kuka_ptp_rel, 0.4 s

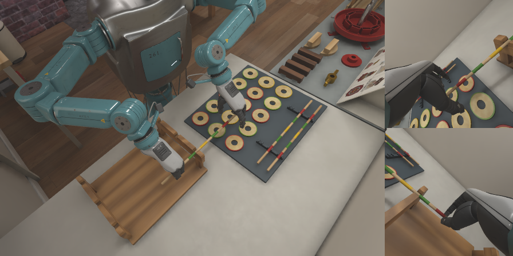R joints 114 54 -92 94 75 -63 37, 644 -280 105, 0 1 -100, 99 13 0, 0, tips 16 37 124, 16 56 125, 6 44 67. L joints 121 4 -100 82 69 -81 87, 611 -25 106, 0 1 -100, -99 -13 0, 51, tips 15 -1 125, 15 -92 126, 6 -43 74. Torso joints 170. Base. Camera 921 -379 742, -47 30 -83, 62 78 -7

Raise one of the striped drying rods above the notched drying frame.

R: PTP_REL {A1 0.01, A2 0.03, A3 0.00, A4 0.05, A5 -0.01, A6 -0.01, A7 0.02}
L: PTP_REL {A1 0.87, A2 0.02, A3 0.89, A4 -0.42, A5 0.83, A6 -0.81, A7 -0.93}
L: GRIP(52.1)
